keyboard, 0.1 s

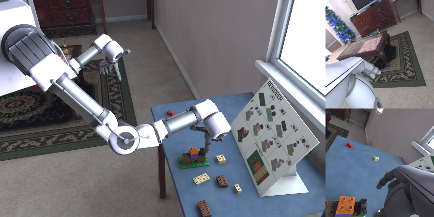R 174 821 876, -10 99 6, 32 -3 95, 44, tips 15 5 124, 24 85 126, 5 43 73, -11 40 65, -27 37 59. L -286 799 1421, 10 99 8, 65 0 -76, 96, tips 15 12 123, 26 -105 124, 5 -106 125, -16 -106 122, -40 -102 103. Base. Camera 1664, -1 59 81, 100 2 0

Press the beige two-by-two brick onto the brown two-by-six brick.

R> d4 f1 s2 i1 e6 j2 x1 thumb 0 2 0
